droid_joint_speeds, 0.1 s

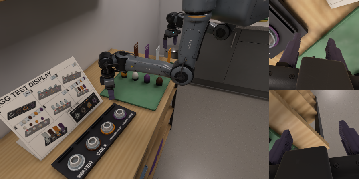R joints 17 -3 -11 80 -1 -97 12, 523 -147 92, 0 0 -100, 0 -100 0, 94. L joints -5 2 35 101 27 -99 2, 307 507 75, 0 0 -100, 90 -44 0, 52. Torso joints 607. Base. Camera -367 797 680, 65 -43 -63, -58 -81 -4

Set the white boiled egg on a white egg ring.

[0.00, 0.00, 0.00, 0.00, 0.00, 0.00, 0.00, 0.00, -0.12, 0.04, -0.64, 0.18, 0.05, -0.05, 0.43, 0.40, 0.000, 0.000, 0.000, 0.00]
